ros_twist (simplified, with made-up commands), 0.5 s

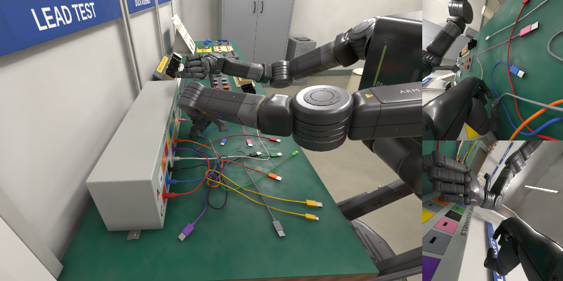R 658 -193 207, 90 44 2, -43 87 23, 10, tips 17 29 107, 17 65 108, 6 44 74, -10 40 66, -21 40 60. L 602 -144 14, 37 -23 -90, 57 82 3, 13, tips 18 -27 106, 17 -66 108, 7 -44 74, -10 -40 66, -21 -39 60. Base. Camera 569 512 431, -2 -83 -56, -100 4 -2

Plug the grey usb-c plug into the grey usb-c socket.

right_twist: {linear: {x: 0.000, y: 0.000, z: 0.000}, angular: {x: 0.00, y: 0.00, z: 0.00}}
right_gripper: {position: 0.011}
right_thumb: {thumb_x: 0.000, thumb_y: 0.000, thumb_z: 0.000}
right_index: {index_x: 0.000, index_y: 0.000, index_z: 0.000}
right_middle: {middle_x: 0.000, middle_y: 0.000, middle_z: 0.000}
right_ring: {ring_x: 0.000, ring_y: 0.000, ring_z: 0.000}
right_little: {little_x: 0.000, little_y: 0.000, little_z: 0.000}
left_twist: {linear: {x: -0.009, y: 0.005, z: -0.001}, angular: {x: -0.22, y: 0.15, z: 0.01}}
left_gripper: {position: 0.007}
left_thumb: {thumb_x: 0.000, thumb_y: 0.001, thumb_z: -0.001}
left_index: {index_x: 0.000, index_y: 0.005, index_z: -0.002}
left_middle: {middle_x: 0.000, middle_y: 0.000, middle_z: 0.000}
left_ring: {ring_x: 0.000, ring_y: 0.000, ring_z: 0.000}
left_little: {little_x: 0.000, little_y: 0.000, little_z: 0.000}
cmd_vel: {linear: {x: 0.000, y: 0.000}, angular: {z: 0.000}}
